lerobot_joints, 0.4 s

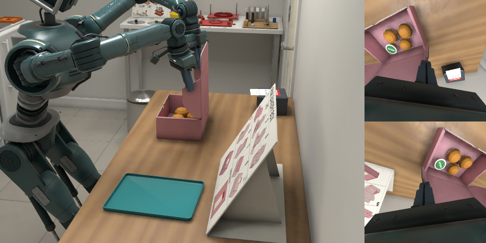R joints 112 34 -98 86 -78 81 17, 549 -133 200, 24 15 -96, -57 82 -2, 2. L joints 130 28 -125 87 -59 65 13, 547 137 200, 25 -13 -96, 54 84 2, 2. Torso joints 340. Base. Camera 762 -1705 723, -14 92 -38, 99 15 0
{"right_j1.pos": 111.9, "right_j2.pos": 34.1, "right_j3.pos": -97.6, "right_j4.pos": 86.3, "right_j5.pos": -78.2, "right_j6.pos": 80.6, "right_j7.pos": 17.2, "right_grip.pos": 2, "left_j1.pos": 130.1, "left_j2.pos": 28.2, "left_j3.pos": -125.4, "left_j4.pos": 86.7, "left_j5.pos": -59.0, "left_j6.pos": 65.2, "left_j7.pos": 13.0, "left_grip.pos": 2, "t1.pos": 339.6, "forward.pos": 0.0, "left.pos": 0.0, "turn_left.pos": 0.0}

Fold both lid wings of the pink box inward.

{"right_j1.pos": 113.6, "right_j2.pos": 30.9, "right_j3.pos": -100.4, "right_j4.pos": 87.3, "right_j5.pos": -82.6, "right_j6.pos": 79.2, "right_j7.pos": 38.5, "right_grip.pos": 0, "left_j1.pos": 131.1, "left_j2.pos": 24.5, "left_j3.pos": -126.8, "left_j4.pos": 87.5, "left_j5.pos": -63.6, "left_j6.pos": 62.8, "left_j7.pos": 34.3, "left_grip.pos": 0, "t1.pos": 339.3, "forward.pos": 0.2, "left.pos": -0.1, "turn_left.pos": 0.0}
